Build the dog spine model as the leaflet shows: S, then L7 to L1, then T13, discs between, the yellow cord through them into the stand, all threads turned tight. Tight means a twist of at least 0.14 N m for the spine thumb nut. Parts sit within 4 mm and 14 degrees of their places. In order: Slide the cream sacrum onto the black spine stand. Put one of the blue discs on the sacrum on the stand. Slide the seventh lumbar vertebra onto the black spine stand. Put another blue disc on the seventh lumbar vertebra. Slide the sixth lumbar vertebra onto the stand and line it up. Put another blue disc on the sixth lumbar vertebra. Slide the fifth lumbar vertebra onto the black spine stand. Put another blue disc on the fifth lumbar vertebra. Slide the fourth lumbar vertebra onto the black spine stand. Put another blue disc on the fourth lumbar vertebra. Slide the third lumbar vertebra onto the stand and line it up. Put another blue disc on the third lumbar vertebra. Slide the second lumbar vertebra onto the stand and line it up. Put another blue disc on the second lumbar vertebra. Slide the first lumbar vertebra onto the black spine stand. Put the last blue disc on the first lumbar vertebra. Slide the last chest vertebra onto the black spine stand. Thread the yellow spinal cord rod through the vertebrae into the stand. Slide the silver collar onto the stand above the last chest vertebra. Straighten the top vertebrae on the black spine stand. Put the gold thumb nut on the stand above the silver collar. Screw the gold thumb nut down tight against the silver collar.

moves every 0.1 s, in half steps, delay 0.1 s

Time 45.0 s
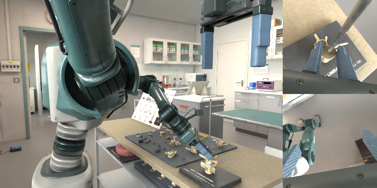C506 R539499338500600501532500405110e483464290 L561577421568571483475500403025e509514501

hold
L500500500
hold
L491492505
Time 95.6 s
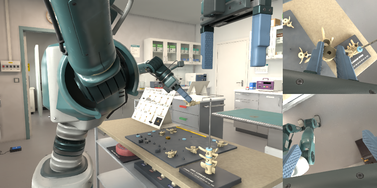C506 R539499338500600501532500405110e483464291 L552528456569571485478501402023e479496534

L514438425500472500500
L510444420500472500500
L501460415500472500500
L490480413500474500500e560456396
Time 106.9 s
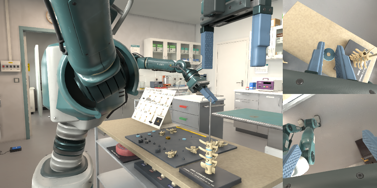C506 R539499338500600501532500405110e483464290 L576530455552572453433501426021e487484527

L462448423500538500500
L457456421500538500500
L450470422500538500500
L447484427500536500500
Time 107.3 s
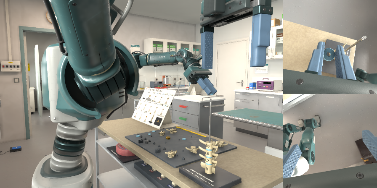C506 R539499338500600501532500405110e483465291 L568521441539572442416500445021e491483523

L454496442500530500500
L463500458498522501500
L480502478
hold
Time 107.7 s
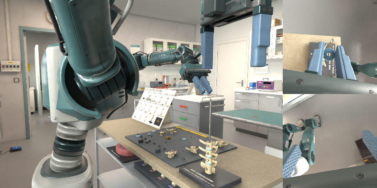C506 R539499338500600501532500405110e483465291 L558519428524572434406500466021e494484520

hold
hold
L506500482
L514502466
L516506459
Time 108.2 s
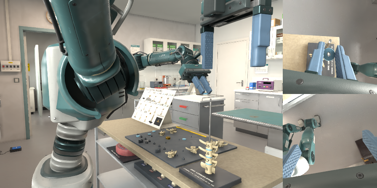C506 R539499338500600501532500405110e483465291 L558519427524571434406499465021e495484519

L512508467
L506512482
L503514495
L500516500
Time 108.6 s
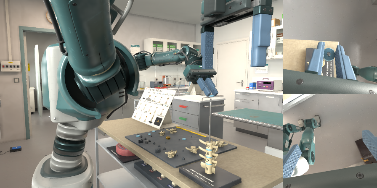C506 R539499338500600501532500405110e483465291 L560521419524572434406499465021e500484514

L500514500
hold
L500502500
hold
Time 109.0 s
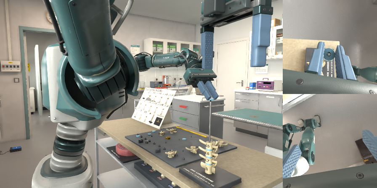C506 R539499338500600501532500405110e483465290 L561523419524571434406499465021e500485514

hold
L500524500
L500550500e503516503
L500578500e504530505
L500592500e505538503
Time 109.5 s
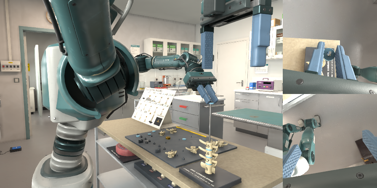C506 R539499338500600501532500405110e483465290 L560528419524571434406499465021e500487515

L500602500e509544498
L500598500
L500592500
L500582500
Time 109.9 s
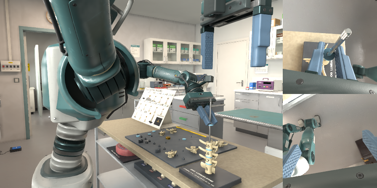C506 R539499338500600501532501405110e483465291 L560549419524571434406499466021e502496514

L498558501
L498536501
L501514502
L500506500
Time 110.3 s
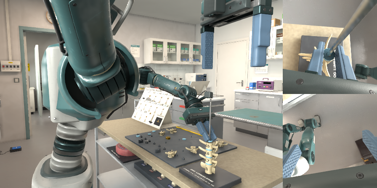C506 R539499338500600501532500405110e483465291 L560561419524571434406499466021e503503514

hold
hold
L500502500500500500512
hold
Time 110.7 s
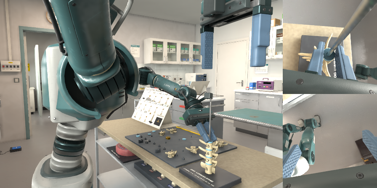C506 R539499338500600501532500405110e483465291 L560562419524571434406500466021e503503514

hold
L500500500
L500498503
L494484518
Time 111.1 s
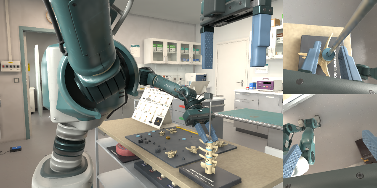C506 R539499338500600501532500405110e483465291 L560562419524571434406500466033e503504514

L487468538500500500509
L483464562500494500500
L483470581500484500504
L485486597500474500500
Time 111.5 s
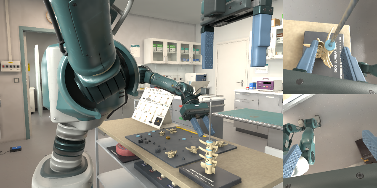C506 R539499338500600501532501405110e483465291 L558557427525571434407500464042e497501520

L490502606500468500500e428478558
L492514609500464500500e429480549
L492518609501462502500
L492520609501462502500
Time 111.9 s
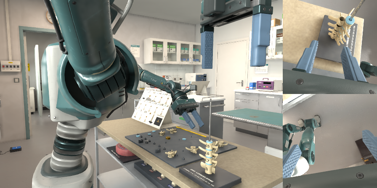C506 R539498338500600501532501405110e483464290 L556556449539571442417500444043e483496532

L494516610500460500500
L494516610500460500500
L492518609500462500500
L492518609501462502500e437510520
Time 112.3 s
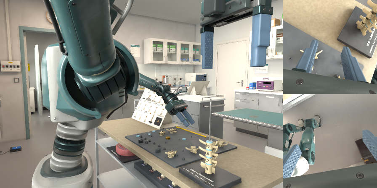C506 R539499338500600501532501405110e483465290 L554560469553571453434500425043e467497540

L492518609501462502500e443508515
L494516610500460500500e448512511
L492518609500460500500e449512510
L492518612500460500500e452512508
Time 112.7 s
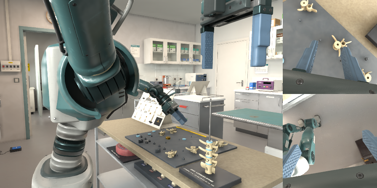C506 R539498338500600501532501405110e483465291 L553564495564571472461500408043e455499543

L492518612500462500500e463512504
L492518612501462502500e468514505
L491516610503460500500e474510503
L491518610502460499500e480506501
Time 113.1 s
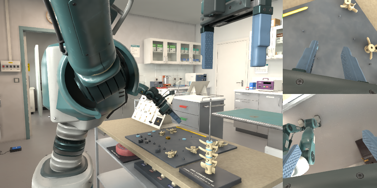C506 R539498338500600501532500405110e483465290 L551567518569572492488500401043e446502544

L491520607500462500500
L493522600500464500500
L491526592500466500500
L491536579500468500500
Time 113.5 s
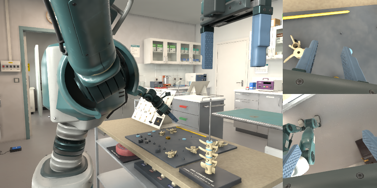C506 R539499338500600501532501405110e483465290 L550572541569571512516500401043e443503545

L494546563502470499500
L498550540503478500500
L499546518500486500500
L498528504500492500500
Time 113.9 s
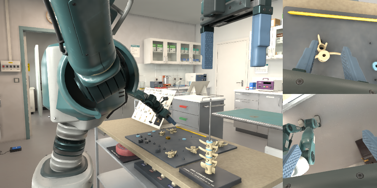C506 R539499338500600501532500405110e483465290 L549581554565571526536501407043e446507544

hold
L502500499
hold
L500502500500500500497
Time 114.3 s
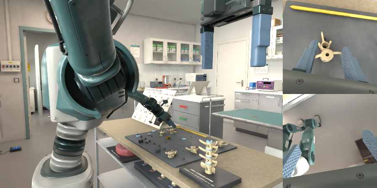C506 R539499338500600501532500405110e483465290 L548584555564571528540501408043e447509544

L500514500
L500524500500502500497
L502526499
L500520500500500500497
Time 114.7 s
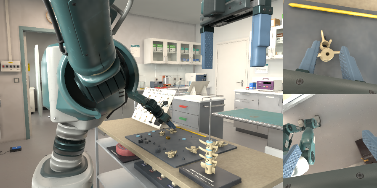C506 R539499338500600501532500405110e483465290 L549586555564571528539501408037e448510544

L500510500
hold
L500500500
L500500500500500500497
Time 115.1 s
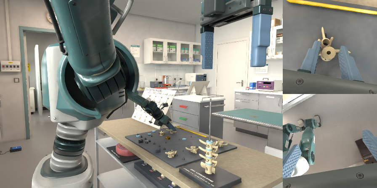C506 R539499338500600501532500405110e483465290 L549590555565571528539501408034e449511544

hold
L500500500500500500497
hold
L500500500500500500497
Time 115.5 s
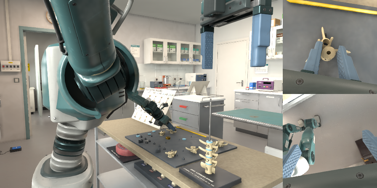C506 R539499338500600501532500405110e483465290 L549590555565571528539501408028e449511544

hold
L500500500500500500497
hold
L500500500500500500497
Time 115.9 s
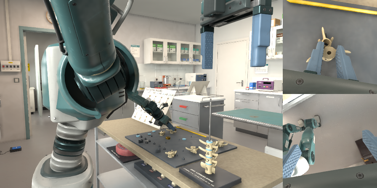C506 R539499338500600501532500405110e483465290 L549590555565571528539501408023e449511544

hold
L500496500
L500476500e494482502
L500452497
L502432483500500500497
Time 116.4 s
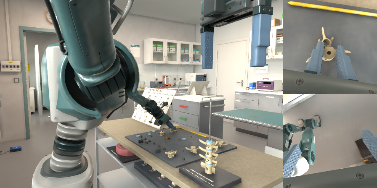C506 R539498338500600501532500405110e483465290 L549586555565571528539501408022e448510544

L502422468500502500500
L506424447500504500500
L509432431500504500500
L511440417498504501500e508482501
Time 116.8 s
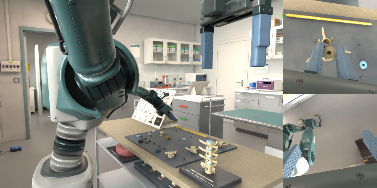C506 R539499338500600501532500405110e483465290 L549572549565571527538501407022e444505544

L510444413500506500500e518482501
L510446407500506500500e523484497
L511448404500506500500e533486497
L512446403500506500500e542486495
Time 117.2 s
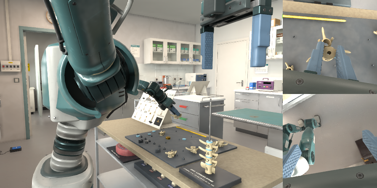C506 R539499338500600501532500405110e483465290 L551559528566571524534501406022e447502544

L511450404500506500500e549482491
L511450404500506500500e551476490
L511450404500506500500
L511450404498506501500
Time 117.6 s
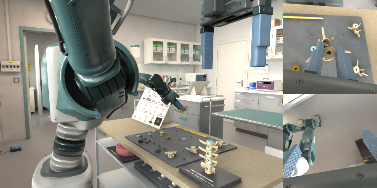C506 R539499338500600501532500405110e483465290 L553548508567571522530501405022e457498543

L511448404498506501500
L509450406500506500500
L511448404500506500500
L512448403500506500500e573458457
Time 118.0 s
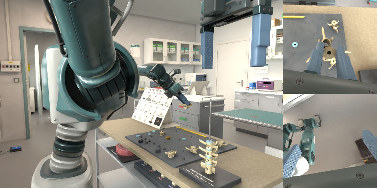C506 R539499338500600501532500405110e483465291 L555537487568571519526501403022e470492538

L511448404500506500500
L511450404500506500500
L509450403500506500500
L509450403500506500500
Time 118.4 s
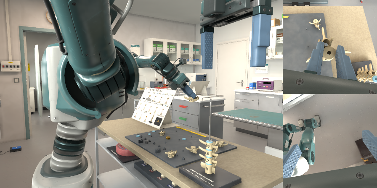C506 R539499338500600501532500405110e483465290 L557526467569571516522501402022e485484528

L505452401499506498500e553458432
L500456400499506498500
L494462400500506500500
L482478401500506500500
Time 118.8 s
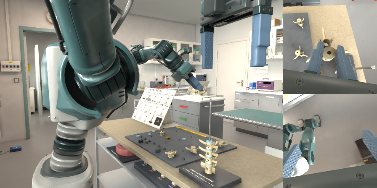C506 R539499338500600501532500405110e483464290 L558516446569571513518501402022e497476513

L473490406500506500500
L473498424500506500500
L479502448
L487502474
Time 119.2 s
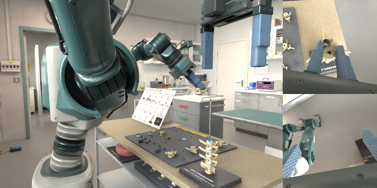C506 R539499338500600501532500405110e483464290 L553514428570571511514501401022e505472498

hold
hold
hold
hold
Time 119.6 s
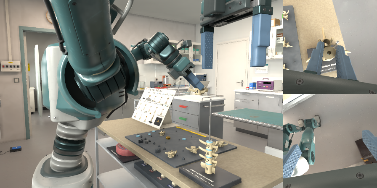C506 R539499338500600501532500405110e483465290 L552514426570571510514501401022e506471495

L516500495
L532500489
L540502486500502500500
L538504487
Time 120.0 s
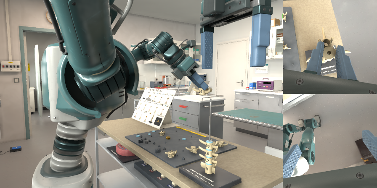C506 R539499338500600501532500405110e483465290 L555514425570571510514501401022e507472494

L531506491
L522510492
L511512494
L503514497
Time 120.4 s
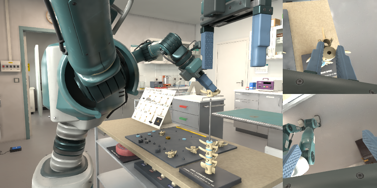C506 R539499338500600501532500405110e483465290 L562516422570571510513501401022e509473491

L500512500e498498501
L498510501
L498506501
hold
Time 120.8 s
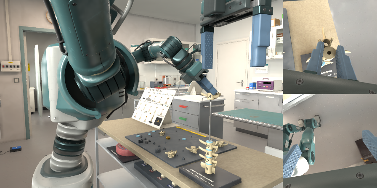C506 R539499338500600501532500405110e483465290 L562518422570571510513501401022e509474491

hold
hold
L500522500
L500550500
L500576500
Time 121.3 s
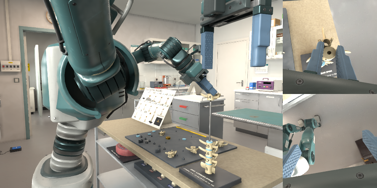C506 R539499338500600501532500405110e483465290 L562519422570571510513501401022e509475491

L502590499
L500598500
L500598500
L499590498e512544490
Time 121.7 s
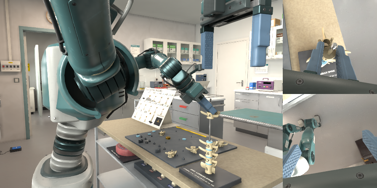C506 R539499338500600501532500405110e483465290 L562538422570571510513501401022e513484490

L500578500e510536490
L500556500
L500534500
L500514500
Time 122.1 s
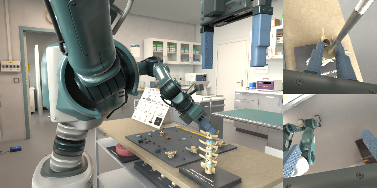C506 R539499338500600501532500405110e483465290 L562554422570571510513501401022e515492488

hold
hold
L500500500500500500510
hold
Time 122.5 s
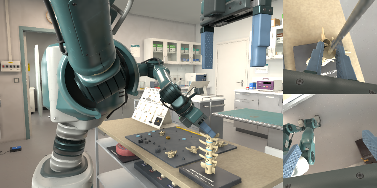C506 R539499338500600501532500405110e483465290 L562556422570571510513501401022e515494488

hold
hold
L497498500
L480484498
L463468499500498500510
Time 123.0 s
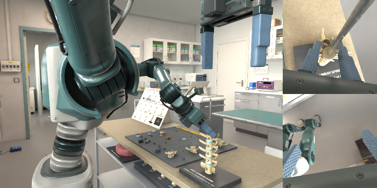C506 R539499338500600501532500405110e483465290 L562556422570571510513501401032e515494488

L446464515500494500500
L435468537500488500500
L433486564500480500500e484484538
L438500586500474500500e480494549
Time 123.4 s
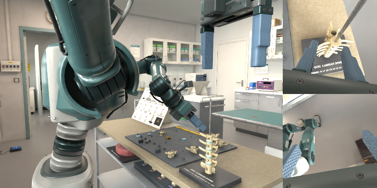C506 R539499338500600501532501405110e483465290 L551549425570571512517501401042e513490491

L444510596500472500500e477502557
L446516599501472502500e474504560
L455520603501470502500e468508562
L465522607501468502500e462508564
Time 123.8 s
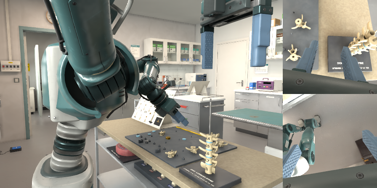C506 R539499338500600501532501405110e483464290 L539550444567570525535500406042e508489503

L487526608500468500500
L507530607500468500500
L523534602501470502500
L536536599501470502500
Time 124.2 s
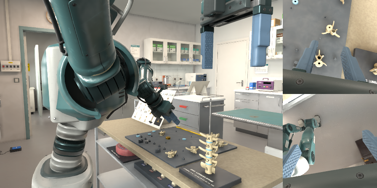C506 R539498338500600501532501405110e483465291 L535555464560571537553500415042e499492517

L542536597500470500500e468514533
L543536599500472500500e470514529
L542536597500474500500e476512522
L542536597500472500500
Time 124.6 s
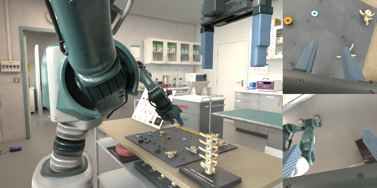C506 R539499338500600501532501405110e483465290 L544563488549571551572501430042e492495525

L541536593502472499500
L543538591502472499500
L539540587500474500500
L537542578500476500500
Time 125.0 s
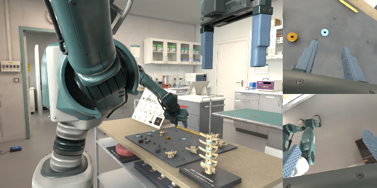C506 R539499338500600501532500405110e483465290 L553571508537570560584501446042e489500527

L531550567500478500500
L526556551500480500500
L514554530499486498500
L506548511499492498500e519524482
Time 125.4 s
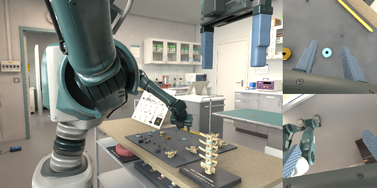C506 R539499338500600501532500405110e483465290 L559580522527571565592502460042e491506525

L501528502500496500500e511512488
L503510497
hold
hold
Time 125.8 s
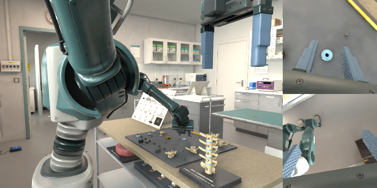C506 R539498338500600501532500405110e483464290 L560588524524571567594501465042e494510523

L500512500500500500497
L498524501
L498526501500500500497
L501518502
